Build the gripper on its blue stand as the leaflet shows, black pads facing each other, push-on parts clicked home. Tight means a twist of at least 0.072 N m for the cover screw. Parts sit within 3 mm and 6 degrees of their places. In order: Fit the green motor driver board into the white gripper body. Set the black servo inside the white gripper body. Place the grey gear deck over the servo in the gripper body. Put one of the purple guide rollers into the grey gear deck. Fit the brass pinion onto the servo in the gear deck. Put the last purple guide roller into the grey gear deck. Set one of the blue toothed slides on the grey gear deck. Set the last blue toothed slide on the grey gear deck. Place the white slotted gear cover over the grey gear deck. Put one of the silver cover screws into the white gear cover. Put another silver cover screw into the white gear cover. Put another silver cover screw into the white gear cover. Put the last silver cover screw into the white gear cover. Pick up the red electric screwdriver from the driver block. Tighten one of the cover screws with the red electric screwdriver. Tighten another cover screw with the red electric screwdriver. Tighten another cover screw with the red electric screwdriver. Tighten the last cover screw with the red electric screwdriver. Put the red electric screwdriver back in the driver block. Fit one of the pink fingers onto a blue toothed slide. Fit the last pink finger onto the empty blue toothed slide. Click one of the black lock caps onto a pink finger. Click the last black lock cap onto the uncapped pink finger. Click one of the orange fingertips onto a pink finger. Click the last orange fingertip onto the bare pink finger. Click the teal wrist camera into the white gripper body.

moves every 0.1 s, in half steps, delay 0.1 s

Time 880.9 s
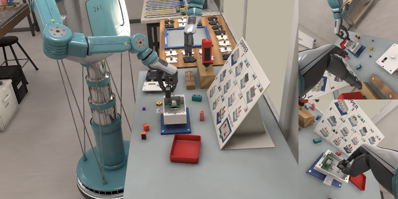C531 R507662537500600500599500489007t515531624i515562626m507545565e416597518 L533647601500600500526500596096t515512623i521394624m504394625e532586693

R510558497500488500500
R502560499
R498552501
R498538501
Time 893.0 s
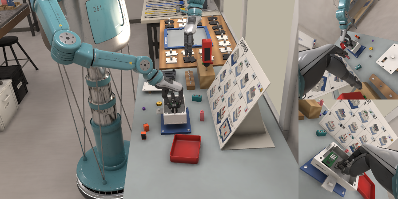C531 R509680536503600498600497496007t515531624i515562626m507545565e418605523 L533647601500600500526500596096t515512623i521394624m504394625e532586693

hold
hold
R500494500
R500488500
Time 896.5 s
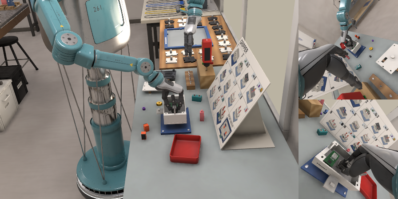C531 R509682536502600498600498497011t515528624i515564626m507545565e419606524 L533647601500600500526500596096t515512623i521394624m504394625e532586693

Rt500498500m500500502
hold
Rm500498505
Rm500499504
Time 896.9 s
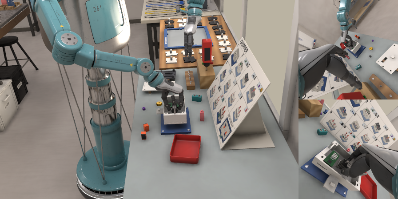C531 R509682536502600498600498497014t515526624i515567626m507544567e419606524 L533647601500600500526500596096t515512623i521394624m504394625e532586693

hold
Rm499500502
Rm499500502
Rm500500502
R500494500m500500502
R500468500m500500502e498480486
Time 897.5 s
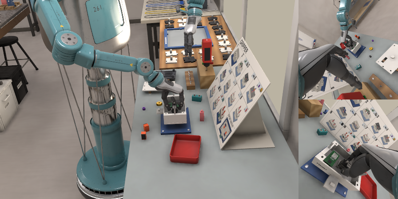C531 R509682536502600498600498497014t515526624i516568626m506543572e419605524 L533647601500600500526500596096t515512623i521394624m504394625e532586693

R500440500m500500502
R500428500
R500432500
R500458500
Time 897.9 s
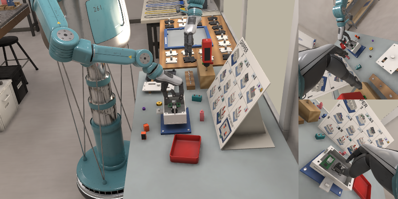C531 R509671536503600498600497496014t515526624i516568626m506543574e417600521 L533647601500600500526500596096t515512623i521394624m504394625e532586693

R500484500
hold
hold
hold
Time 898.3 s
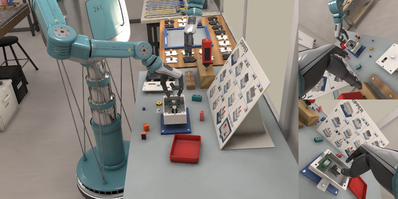C531 R509666536502600498600497497014t515526624i516568626m506543574e416598519 L533647601500600500526500596096t515512623i521394624m504394625e532586693

Rt500496501i500506501m500500505
Rt500484502i501517502m499505523
Rt500471501i504528501m498528544
Rt500468498i507528498m498549544
Rt500476496i506521496m501556526
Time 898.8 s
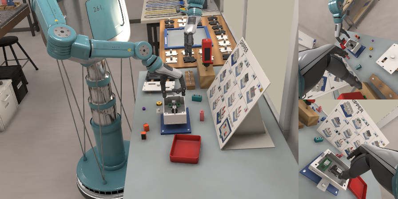C531 R509666536502600498600497497066t515500626i519595627m504567618e417598519 L533647601500600500526500596096t515512623i521394624m504394625e532586693

Ri505510497m503535507
Rm502519499
Ri501503499m501507499
hold
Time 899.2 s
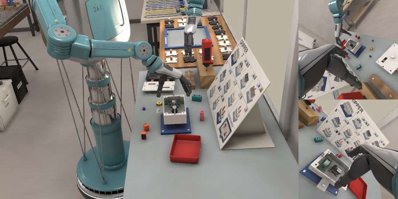C531 R509666536502600498600497497096t515488623i524602626m506604625e417598519 L533647601500600500526500596096t515512623i521394624m504394625e532586693

hold
hold
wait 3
R500500519500492500500t500501501i500501500m500499501 L500478500
R495502539500484500500m500499501 L500456500
